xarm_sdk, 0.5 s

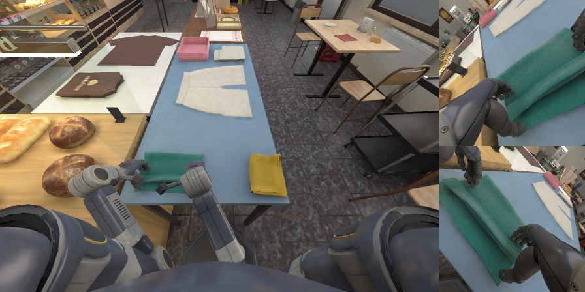R 348 107 27, -5 -2 -100, 96 29 -5, 70, tips 15 4 124, 21 90 125, 4 89 125, -12 90 122, -27 91 108. L 358 329 29, -5 0 -100, -100 1 5, 70, tips 15 -4 124, 21 -89 125, 4 -90 125, -13 -90 122, -27 -88 109. Base. Head 0 54. Camera 105 2 615, 58 0 -81, 0 -100 0
right.set_servo_cartesian([347.9, 106.8, 27.5, -177.0, 0.1, 106.9])
right.set_gripper_position(623)
right.move_thumb(14.9, 4.2, 124.0)
right.move_index(21.2, 89.6, 125.2)
right.move_middle(3.8, 89.4, 125.2)
right.move_ring(-12.4, 89.7, 121.7)
right.move_little(-27.4, 91.3, 108.5)
left.set_servo_cartesian([357.7, 328.6, 28.5, 176.9, -0.1, -90.8])
left.set_gripper_position(619)
left.move_thumb(15.0, -4.4, 124.4)
left.move_index(21.3, -89.1, 125.4)
left.move_middle(4.1, -89.5, 125.4)
left.move_ring(-12.5, -89.6, 121.8)
left.move_little(-27.0, -88.1, 109.4)
base.move(0.0, 0.0, 0.0)
head.move(0.1, 54.3)

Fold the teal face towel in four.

right.set_servo_cartesian([318.6, 107.1, 29.1, -177.1, -0.4, 106.5])
right.set_gripper_position(625)
right.move_thumb(14.8, 3.8, 123.9)
right.move_index(20.8, 89.6, 125.1)
right.move_middle(3.7, 89.5, 125.1)
right.move_ring(-12.6, 90.1, 121.6)
right.move_little(-27.8, 91.4, 108.5)
left.set_servo_cartesian([328.2, 326.0, 29.3, 176.9, -0.2, -90.7])
left.set_gripper_position(617)
left.move_thumb(15.2, -3.7, 124.5)
left.move_index(21.3, -88.9, 125.4)
left.move_middle(4.0, -89.8, 125.3)
left.move_ring(-12.7, -90.0, 121.8)
left.move_little(-27.4, -91.0, 108.7)
